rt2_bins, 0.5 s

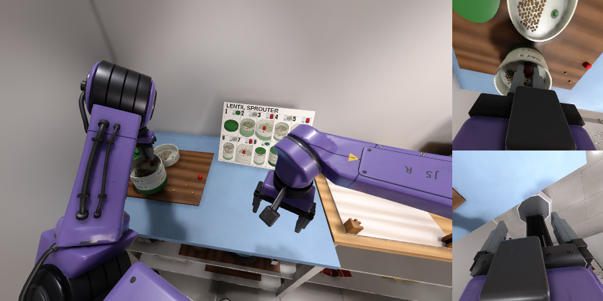R 358 23 239, 0 0 -100, 0 -100 0, 94. L 422 574 136, 0 0 -100, 40 -92 0, 18. Base. Camera 124 39 630, 66 35 -67, 47 -88 0

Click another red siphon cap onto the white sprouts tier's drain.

0 128 128 128 128 128 128 0 128 128 111 128 128 128 255 128 128 128
